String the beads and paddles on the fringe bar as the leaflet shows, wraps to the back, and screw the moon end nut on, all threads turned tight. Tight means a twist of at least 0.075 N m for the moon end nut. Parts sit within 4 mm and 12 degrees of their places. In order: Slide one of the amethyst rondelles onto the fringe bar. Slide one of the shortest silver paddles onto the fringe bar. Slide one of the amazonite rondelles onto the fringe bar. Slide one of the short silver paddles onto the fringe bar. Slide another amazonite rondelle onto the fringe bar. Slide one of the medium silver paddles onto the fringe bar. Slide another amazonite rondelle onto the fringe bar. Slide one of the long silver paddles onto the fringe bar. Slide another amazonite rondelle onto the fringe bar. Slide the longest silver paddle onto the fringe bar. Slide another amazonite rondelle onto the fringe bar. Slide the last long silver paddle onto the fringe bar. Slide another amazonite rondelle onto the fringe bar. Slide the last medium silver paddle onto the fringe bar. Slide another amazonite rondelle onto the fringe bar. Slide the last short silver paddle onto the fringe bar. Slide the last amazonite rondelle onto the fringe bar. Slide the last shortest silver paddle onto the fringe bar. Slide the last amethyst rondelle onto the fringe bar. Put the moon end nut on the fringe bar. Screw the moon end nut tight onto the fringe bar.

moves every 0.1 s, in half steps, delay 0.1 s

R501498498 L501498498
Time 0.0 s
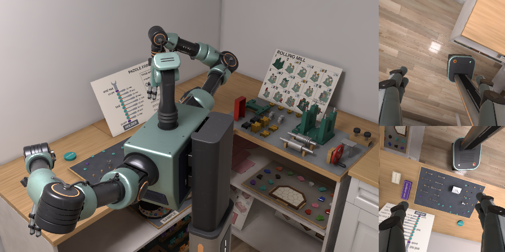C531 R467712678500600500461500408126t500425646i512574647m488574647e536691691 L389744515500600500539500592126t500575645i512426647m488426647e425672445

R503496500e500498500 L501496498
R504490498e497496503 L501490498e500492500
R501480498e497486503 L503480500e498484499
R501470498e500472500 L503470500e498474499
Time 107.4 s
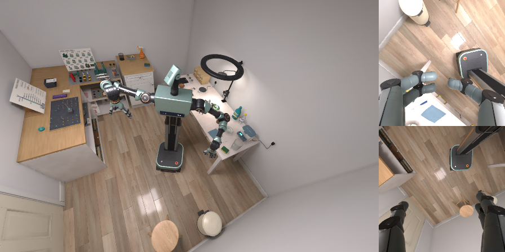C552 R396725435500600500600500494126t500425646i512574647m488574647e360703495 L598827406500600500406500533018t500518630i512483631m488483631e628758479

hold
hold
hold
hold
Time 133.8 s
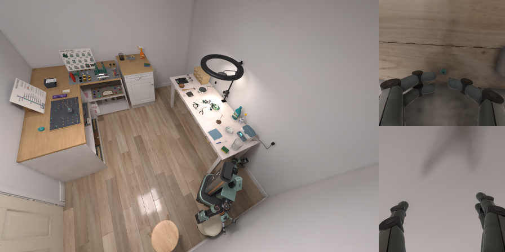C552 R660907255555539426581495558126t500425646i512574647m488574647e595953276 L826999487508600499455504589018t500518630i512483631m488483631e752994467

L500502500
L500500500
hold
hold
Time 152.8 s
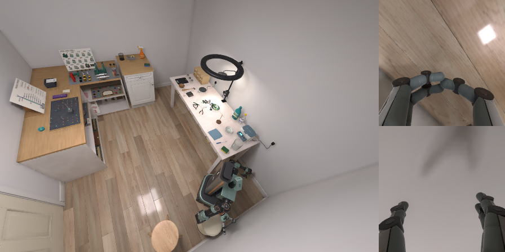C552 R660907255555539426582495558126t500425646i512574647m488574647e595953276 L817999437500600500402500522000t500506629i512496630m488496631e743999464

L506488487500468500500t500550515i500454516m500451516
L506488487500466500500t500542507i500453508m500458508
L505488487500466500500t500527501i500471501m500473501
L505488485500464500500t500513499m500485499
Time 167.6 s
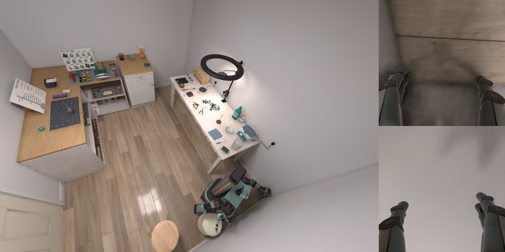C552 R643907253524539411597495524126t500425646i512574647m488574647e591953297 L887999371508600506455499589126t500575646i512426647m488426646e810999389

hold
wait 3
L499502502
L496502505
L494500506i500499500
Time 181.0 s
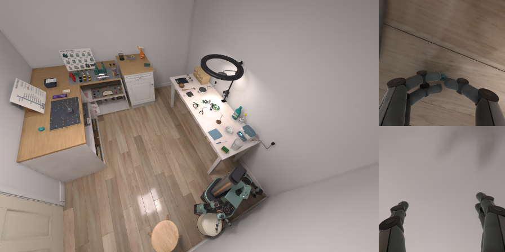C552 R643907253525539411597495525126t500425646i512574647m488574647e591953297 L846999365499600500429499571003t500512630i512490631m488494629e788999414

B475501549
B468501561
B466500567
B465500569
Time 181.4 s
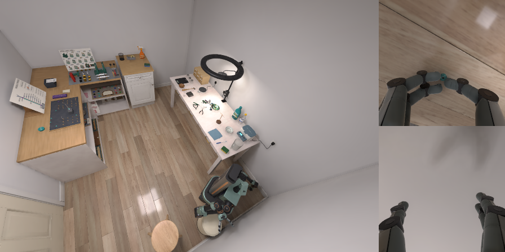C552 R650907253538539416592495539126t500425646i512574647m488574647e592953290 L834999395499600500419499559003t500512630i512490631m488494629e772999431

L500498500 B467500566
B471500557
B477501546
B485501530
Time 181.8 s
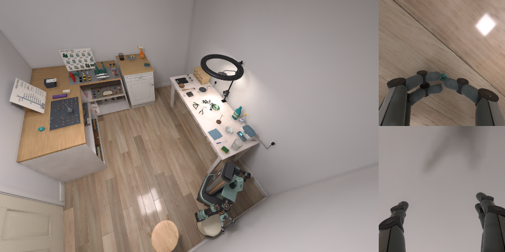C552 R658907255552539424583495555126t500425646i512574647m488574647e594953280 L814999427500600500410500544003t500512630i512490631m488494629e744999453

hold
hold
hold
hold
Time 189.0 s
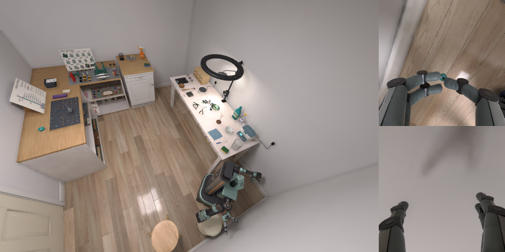C552 R660894255555539426582495558126t500425646i512574647m488574647e595941278 L828999410500600500438500422003t500512630i512490631m488494629e758999440

R498452499e498454506 L500450500e502456501
R497462501e501462496 L500460500e500460500
R499458502e500460500 L500458500e500458500
R500456500e500456500 L500456500e500456500
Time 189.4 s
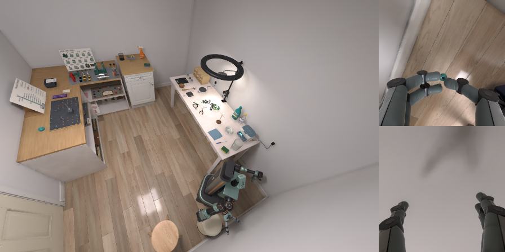C552 R660885255555539426582495558126t500425646i512574647m488574647e594932280 L828999410500600500438500422003t500512630i512490631m488494629e758991440

R500458500e501458498 L500458500e500458500
R500456500e500458500 L500456500e500458500
R499460502e501460498 L500458500e498460499
R497456501e500456500 L500454500e500456500
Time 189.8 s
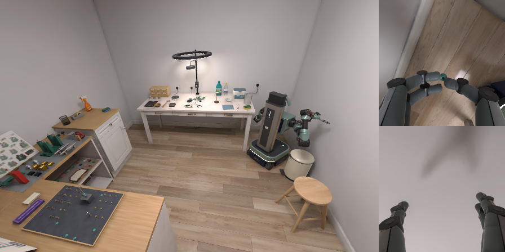C533 R846731595592539496506495600126t500425646i512574647m488574647e785778559 L831873823500600500522500402003t500512630i512490631m488494629e763838787

R499458498e504458499 L500458500e499458498
R500454500e498456501 L500456500e500458500
R500454500e500456500 L500456500e500456500
R498458501e502458499 L500456500e500456500
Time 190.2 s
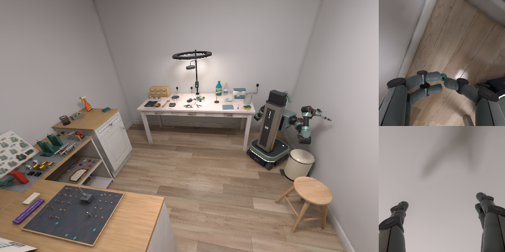C533 R846721595592539496506495600126t500425646i512574647m488574647e785769559 L831864823500600500522500402003t500512630i512490631m488494629e763828787

R500456500e500458500 L499456498e500458500
R500456500e498458501 L499456498e498458501
R499456498e500458500 L498456501e500458500
R499458498e500458500 L498456501e500458500
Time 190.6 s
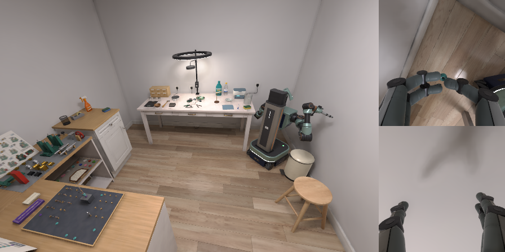C533 R846713595592539496506495600126t500425646i512574647m488574647e785760559 L831855823500600500522500402003t500512630i512490631m488494629e763819787

R500462500e504462499 L500460500e500460500
R498462501e504462499 L500460500e499460498
R498456501e498458501 L500458500e500458500
R497454499e500456500 L500456500e500456500
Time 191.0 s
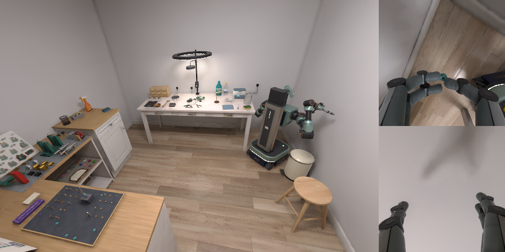C533 R846704595592539496506495600126t500425646i512574647m488574647e786752559 L831847823500600500522500402003t500512630i512490631m488494629e763811787

R499454498e502456499 L500454500e500456500
R500456500e504458499 L500456500e500458500
R500458500e500458500 L500456500e500458500
R498456501e496456501 L500454500e500458500
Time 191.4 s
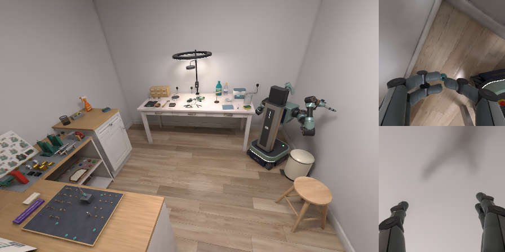C533 R846695595592539496506495600126t500425646i512574647m488574647e786742559 L831837823500600500522500402003t500512630i512490631m488494629e763802787

R499454498e496456501 L500454500e500458500
R499458498e502458499 L500458500e500458500
R500460500e504460499 L499460498e499460498
R500460500e502460499 L499460498e499458498
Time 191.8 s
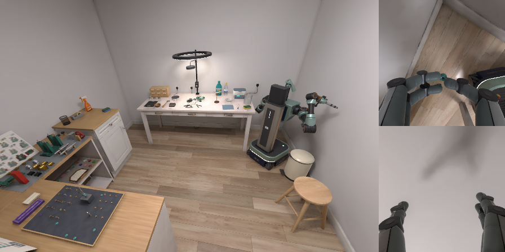C533 R846686595592539496506495600126t500425646i512574647m488574647e785733559 L831829823500600500522500402003t500512630i512490631m488494629e763793787

R498456501e498458501 L498456501e500458500
R498458501e500458500 L498456501e500458500
R497456499e498458501 L500454500e500458500
R499456498e504458499 L500456500e500458500
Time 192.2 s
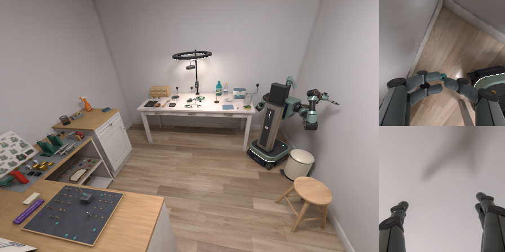C533 R846677595592539496506495600126t500425646i512574647m488574647e785725559 L831820823500600500522500402003t500512630i512490631m488494629e763784787

R500458500e504458499 L500458500e500458500
R500458500e502458499 L500458500e499458498
R497458499e504458499 L500458500e499458498
R497464499e513464495 L500464500e499460496
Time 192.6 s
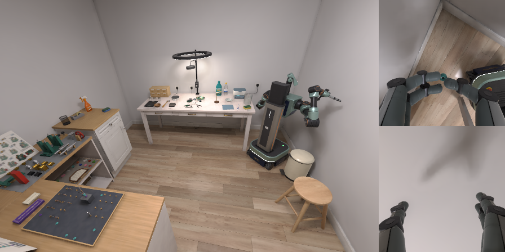C533 R846669595592539496506495600126t500425646i512574647m488574647e786716559 L831811823500600500522500402003t500512630i512490631m488494629e763775787

R500470500e517470494 L499470498e499464496
R500478500e511478496 L499478498e499474498
R500486500e502486499 L500486500e500486500
Re498492501 L498492501
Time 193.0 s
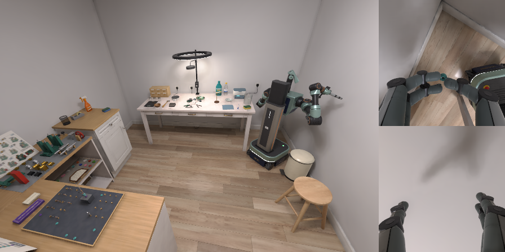C533 R846664595592539496506495600126t500425646i512574647m488574647e788709558 L831806823500600500522500402003t500512630i512490631m488494629e763768787

hold
R499496498
L500496500
hold
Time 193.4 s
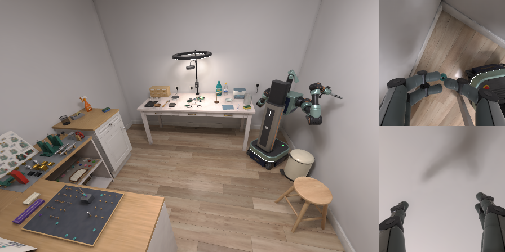C533 R846663595592539496506495600126t500425646i512574647m488574647e788709558 L831805823500600500522500402003t500512630i512490631m488494629e763767787

hold
L500496500
R498492501e500492500 L500492500e500492500
R498484501e500484500 L500484500e500486500
R497478499e500478500 L500478500e500478500
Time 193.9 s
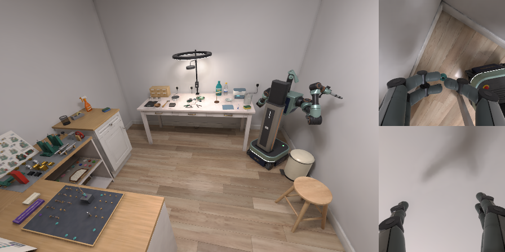C533 R846662595592539496506495600126t500425646i512574647m488574647e788708558 L831804823500600500522500402003t500512630i512490631m488494629e763766787

R499472498e500472500 L499472498e500474500
R500464500e500466500 L499464498e500466500
R500458500e500458500 L498456501e500458500
R498452501e494454502 L498452501e501456502
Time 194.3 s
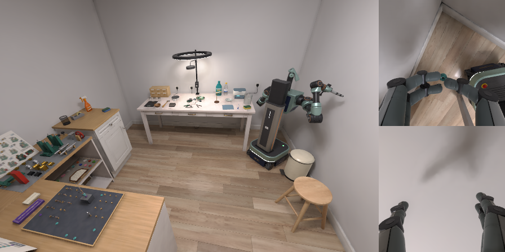C533 R846656595592539496506495600126t500425646i512574647m488574647e788702558 L831799823500600500522500402003t500512630i512490631m488494629e763761787

R497448499e487452505 L500448500e501456502
R497446499e485448505 L500446500e501454502
R497452499e494454502 L500450500e501456502
R500456500e502458499 L499456498e500458500
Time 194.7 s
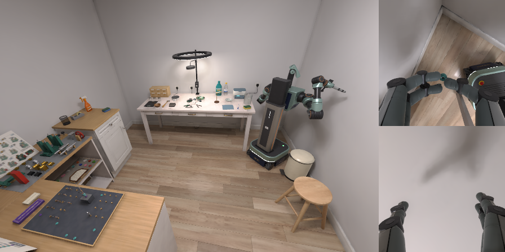C533 R846646595592539496506495600126t500425646i512574647m488574647e785692559 L831788823500600500522500402003t500512630i512490631m488494629e763751787

R500456500e500456500 L500454500e500458500
R500456500e498456501 L500454500e500458500
R497458499e500458500 L498458501e500458500
R497456499e500458500 L497458499e499458498
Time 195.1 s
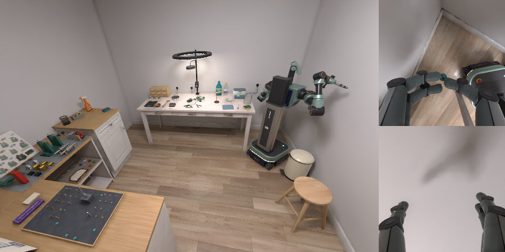C533 R846638595592539496506495600126t500425646i512574647m488574647e785683559 L831780823500600500522500402003t500512630i512490631m488494629e763742787

R500454500e500456500 L499454498e500456500
R500456500e502456499 L500456500e500456500
R500456500e500456500 L500456500e500456500
R499458498e500458500 L500456500e500458500
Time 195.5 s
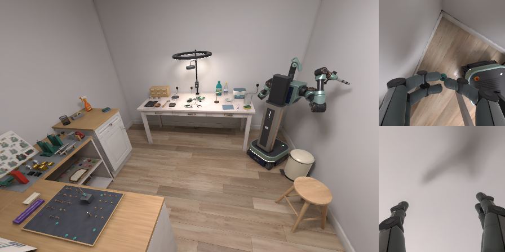C533 R846629595592539496506495600126t500425646i512574647m488574647e785674559 L831771823500600500522500402003t500512630i512490631m488494629e763733787

R497458499e498460501 L500456500e500460500
R498458501e500460500 L500458500e500460500
R498458501e502458499 L497458499e499458498
R500456500e500456500 L497456499e500456500
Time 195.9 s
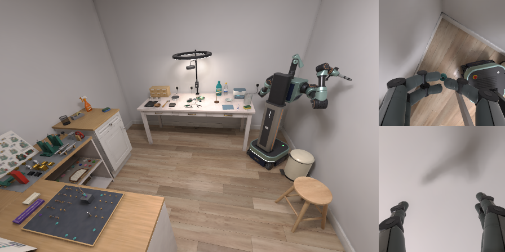C533 R846619595592539496506495600126t500425646i512574647m488574647e785665559 L831761823500600500522500402003t500512630i512490631m488494629e763724787

R499454498e498456501 L500454500e500456500
R499456498e500458500 L500456500e502458499
R497458499e500460500 L500458500e500458500
R498460501e502460499 L500458500e500458500
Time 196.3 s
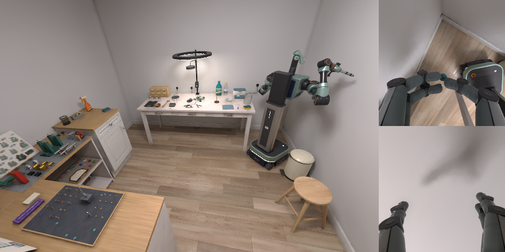C533 R846610595592539496506495600126t500425646i512574647m488574647e785656559 L831752823500600500522500402003t500512630i512490631m488494629e763715787

R498458501e504458499 L500458500e499458498
R500454500e502456499 L499454498e500456500
R499456498e502456499 L497456499e500458500
R499456498e498458501 L498456501e500458500
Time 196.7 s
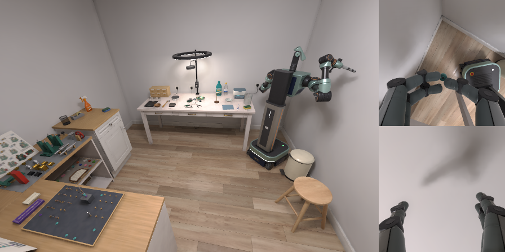C533 R846601595592539496506495600126t500425646i512574647m488574647e785647559 L831743823500600500522500402003t500512630i512490631m488494629e763706787

R497458499e500458500 L500458500e500458500
R497456499e500456500 L500454500e500456500
R498456501e500456500 L499454498e500456500
R500456500e500456500 L499456498e500458500
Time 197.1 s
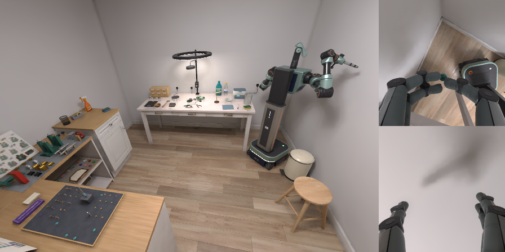C533 R846592595592539496506495600126t500425646i512574647m488574647e785638559 L831734823500600500522500402003t500512630i512490631m488494629e763697787

R499456498e500458500 L500458500e500458500
R499456498e502458499 L498458501e500458500
R498458501e500460500 L498456501e500458500
R498456501e500456500 L500454500e500456500
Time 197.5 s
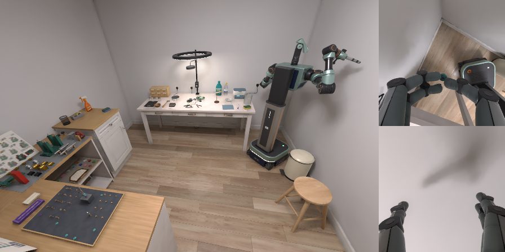C533 R846583595592539496506495600126t500425646i512574647m488574647e785629559 L831726823500600500522500402003t500512630i512490631m488494629e763689787

R497454499e500456500 L500454500e500456500
R499456498e502458499 L499456498e500458500
R499460498e502460499 L497458499e500460500
R500460500e502460499 L498460501e500460500
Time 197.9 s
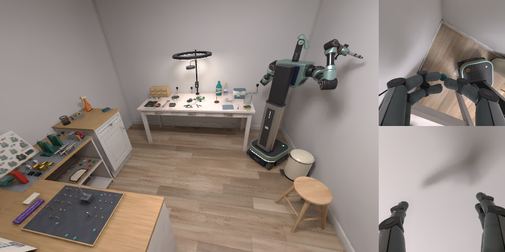C533 R846574595592539496506495600126t500425646i512574647m488574647e785620559 L831716823500600500522500402003t500512630i512490631m488494629e763679787

R498460501e504460499 L500460500e499458498
R498466501e513464495 L500464500e501460496
R497470499e519470493 L499470498e499464496
R499478498e511478496 L499478498e499474496
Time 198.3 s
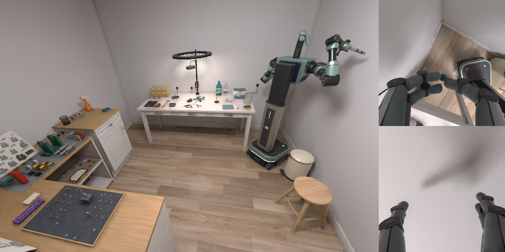C533 R846566595592539496506495600126t500425646i512574647m488574647e787612559 L831708823500600500522500402003t500512630i512490631m488494629e763671787

R499484498e502484499 L500484500e500484500
R499490498e496492501 L498490501
Re496496501
hold
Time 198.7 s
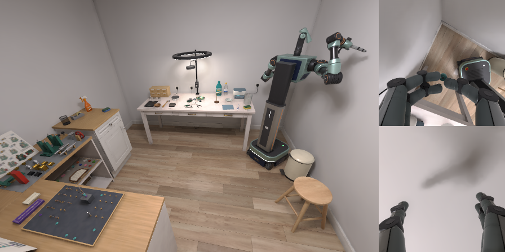C533 R846563595592539496506495600126t500425646i512574647m488574647e788609558 L831705823500600500522500402003t500512630i512490631m488494629e763667787

hold
hold
R500494500e500494500 L499494498
R498482501e500484500 L500482500e502484499
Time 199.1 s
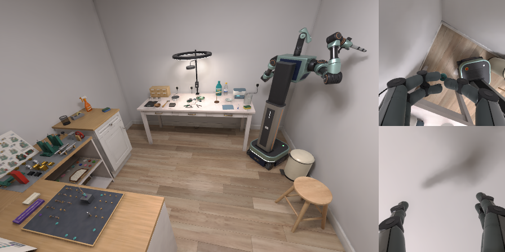C533 R846563595592539496506495600126t500425646i512574647m488574647e788609558 L831705823500600500522500402003t500512630i512490631m488494629e763667787

R497466499e500468500 L500466500e502468499
R497454499e492456503 L500452500e501458502
R497446499e483448506 L499444498e499454504
R498448501e485450505 L497448499e499456503
